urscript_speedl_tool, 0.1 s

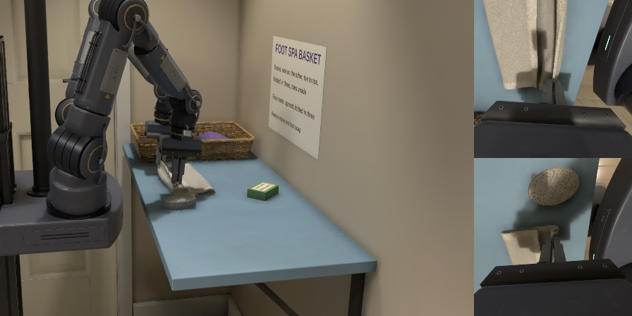R -150 492 1579, -10 100 -3, -95 -10 -31, 4. L -219 494 1776, -9 100 -3, -94 -10 -32, 3. Base. Camera 538, 1 26 97, 100 -4 0

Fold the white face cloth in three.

speedl(in_tool([-0.006, -0.144, -0.071, -0.49, 0.04, 0.02]), a=5) # right
rq_move(247) # right
speedl(in_tool([0.005, -0.149, -0.069, -0.53, -0.01, 0.00]), a=5) # left
rq_move(255) # left
set_base([0.000, 0.000, 0.00])
